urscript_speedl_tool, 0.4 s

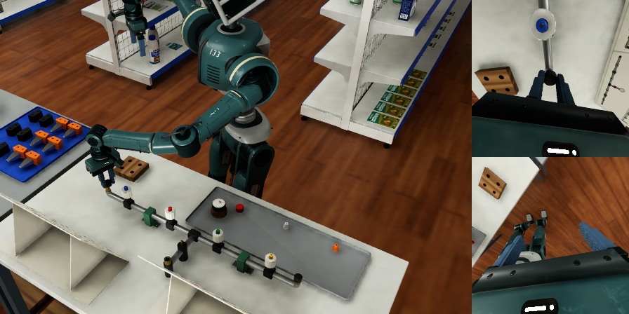R -381 901 1747, 0 100 0, -44 0 90, 110. L -443 1172 1244, 0 100 1, -74 1 -67, 24. Base. Camera 2127, 1 65 76, 100 -1 0

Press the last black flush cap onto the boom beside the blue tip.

speedl(in_tool([0.000, 0.000, 0.000, 0.00, 0.00, 0.00]), a=5) # right
rq_move(0) # right
speedl(in_tool([-0.007, -0.004, 0.058, 0.00, 0.00, 0.00]), a=5) # left
rq_move(225) # left
set_base([0.000, 0.000, 0.000])
